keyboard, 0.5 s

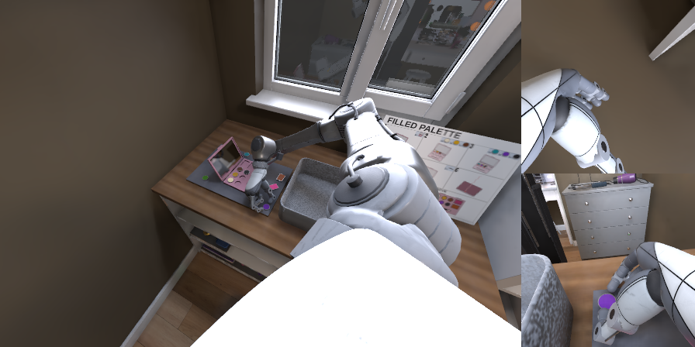R 23 629 387, 42 79 -45, -74 0 -68, 15, tips 16 28 122, 18 72 124, 7 47 80, -11 43 71. L -582 151 -87, -34 23 91, 91 -18 38, 104, tips 9 10 133, 25 -112 135, 6 -113 135, -11 -113 131. Base. Head -44 48. Camera 1450, 0 75 66, 100 0 0

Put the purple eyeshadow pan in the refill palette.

R> d1 f2 s1 x6 thumb 2 5 0 index 2 -5 0
